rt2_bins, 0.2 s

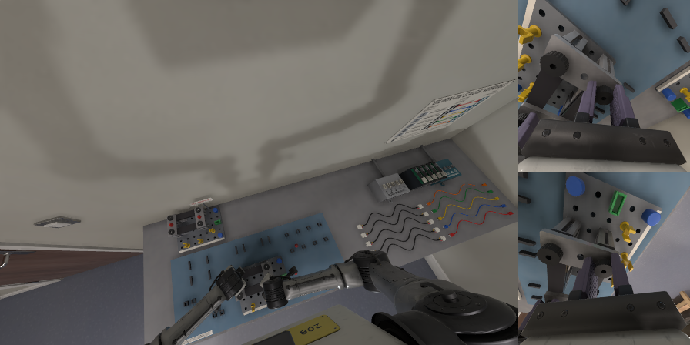R 92 -36 142, 0 0 -100, -88 -48 0, 24. L 164 102 143, 0 0 -100, 88 48 0, 24. Base. Camera 218 -19 1011, 41 -13 -90, -30 -95 0

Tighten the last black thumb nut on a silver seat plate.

0 128 128 128 126 128 47 255 128 128 128 128 128 47 254 128 128 128
